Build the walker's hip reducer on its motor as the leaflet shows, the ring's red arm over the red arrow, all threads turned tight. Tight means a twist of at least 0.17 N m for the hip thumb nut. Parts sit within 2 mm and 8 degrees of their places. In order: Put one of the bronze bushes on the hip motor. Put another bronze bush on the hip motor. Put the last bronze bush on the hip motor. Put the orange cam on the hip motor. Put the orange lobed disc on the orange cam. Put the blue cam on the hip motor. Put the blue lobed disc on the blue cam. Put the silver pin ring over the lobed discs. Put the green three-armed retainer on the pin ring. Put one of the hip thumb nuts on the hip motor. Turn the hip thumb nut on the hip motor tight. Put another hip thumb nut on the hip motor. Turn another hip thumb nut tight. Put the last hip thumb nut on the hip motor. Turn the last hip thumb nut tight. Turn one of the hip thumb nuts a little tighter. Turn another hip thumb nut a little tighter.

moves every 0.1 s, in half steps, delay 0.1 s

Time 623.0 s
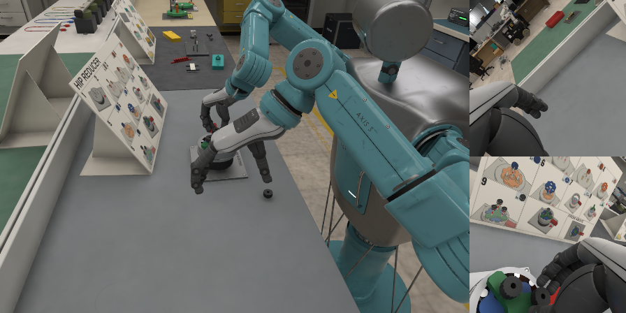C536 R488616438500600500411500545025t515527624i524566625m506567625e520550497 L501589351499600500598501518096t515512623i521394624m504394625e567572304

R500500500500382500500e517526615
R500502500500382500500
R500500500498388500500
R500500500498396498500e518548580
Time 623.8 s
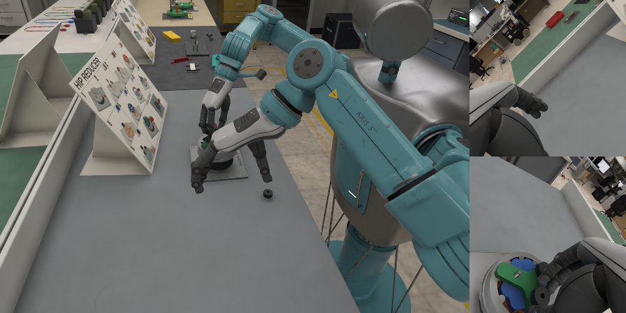C536 R488616438500600501455501411025t515527624i524567625m507567626e523569527 L501588351499600500598501518096t515512623i521394624m504394625e567572304

R498502500500400500500e463584477
R500502500500392500500m500502500
R502504498502386500500
R502504498502382500500m500504501
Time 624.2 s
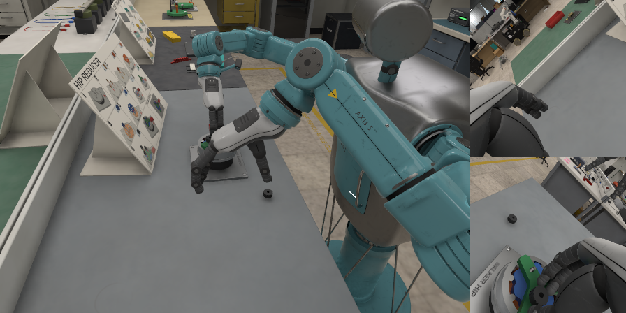C536 R487616438500600500520500402025t515527624i524567625m506565625e517581522 L501589351499600500598501518096t515512623i521394624m504394625e567572304

R502502498502382500500e460500394
R502500498502400500500t500505500i500496500m500496500
R502498498502444500500m500495500e486488442
Ri500496500m500495500
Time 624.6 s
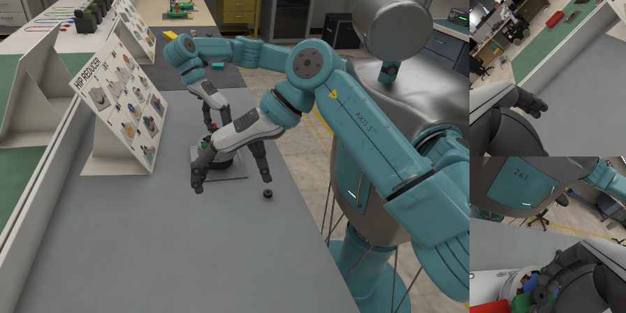C536 R488616438500600499582499443022t515529625i524565625m506566625e509583503 L501589351499600500598501518096t515512623i521394624m504394625e567572304

Rt500504499i500500499m500499499
Rt501509497i499498499m500498498
Rt502514495i499495498m500496497
R500500500500516500500t502514496
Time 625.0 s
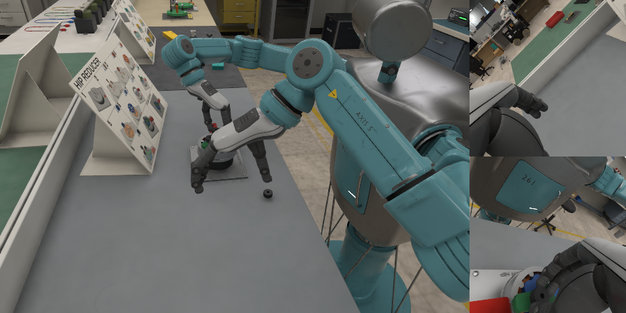C536 R488616438500600500584500445017t515531624i523563625m506563624e509582500 L501589351499600500598501518096t515512623i521394624m504394625e567572304

R502500500500562500500i499494499m500495499
R502498500500600502500t501513496e529496594
R500498500500616500500
R500500500500616500500e544476587
